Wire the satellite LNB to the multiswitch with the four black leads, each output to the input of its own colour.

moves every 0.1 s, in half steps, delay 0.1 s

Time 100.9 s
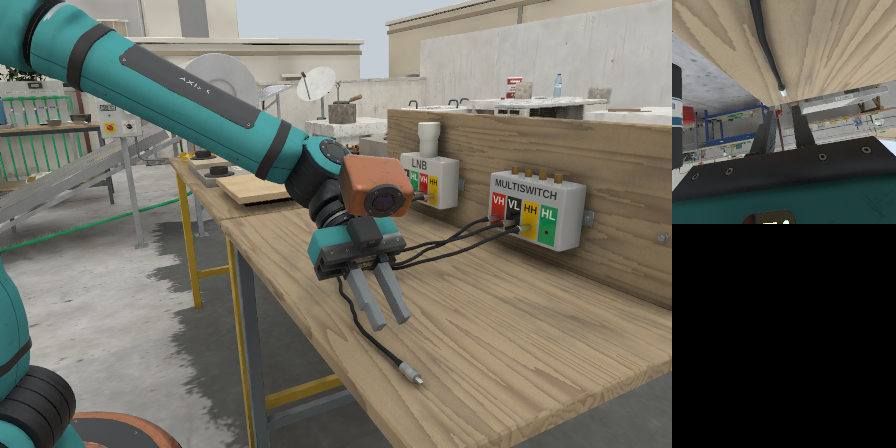C517 R513567365534562429590500543023

R505518493
R508538486
R510552485
R507548487
R503536494
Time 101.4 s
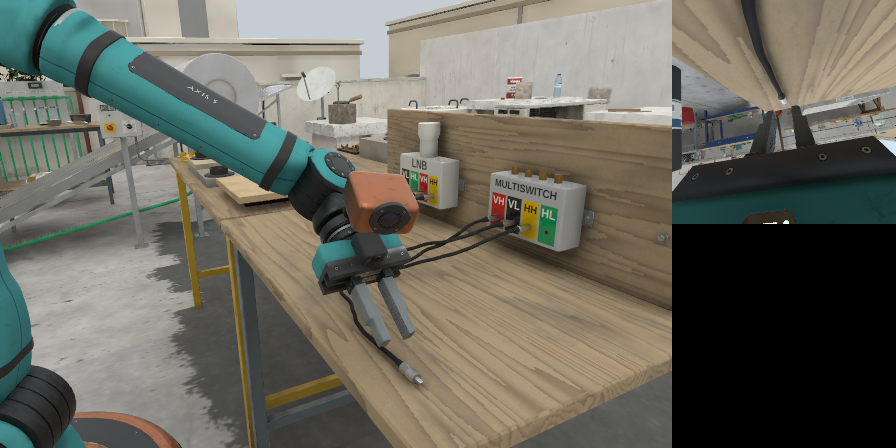C517 R515574363534562429590500543023

R500522496
hold
hold
hold
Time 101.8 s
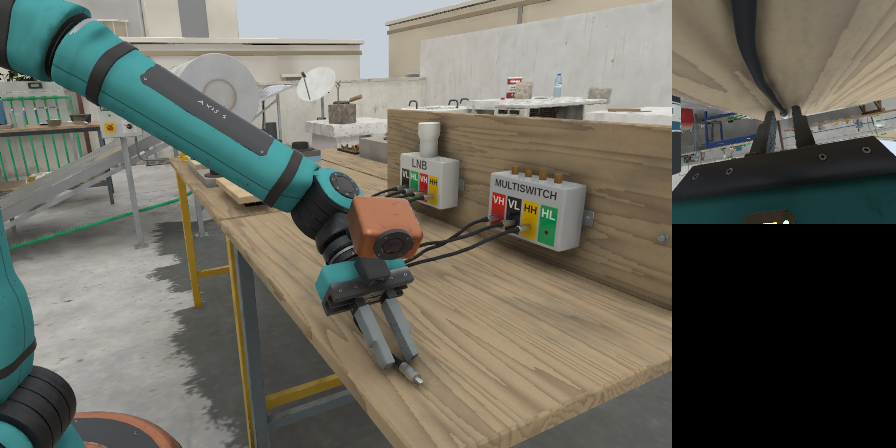C517 R515578362534562429590500543023

R498498501500500500477
hold
hold
hold
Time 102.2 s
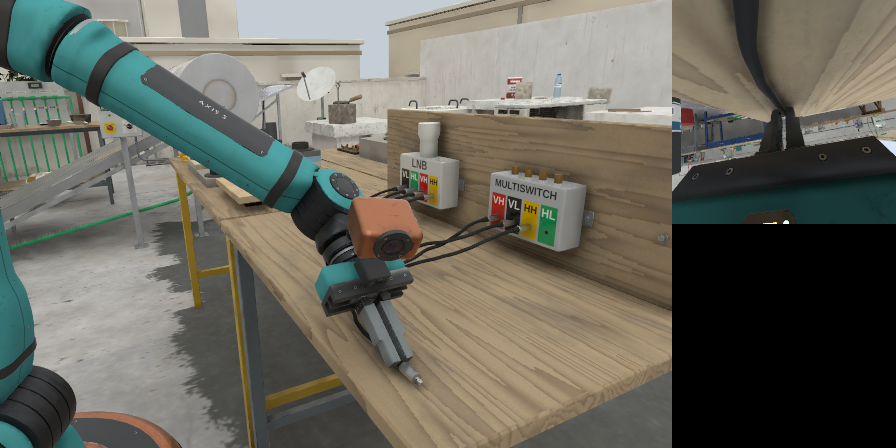C517 R515578362534562429590500543006

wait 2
R500472500
R503442505500496500500
R513414516503486501500
R524404528506476503500
R534420538509466504500
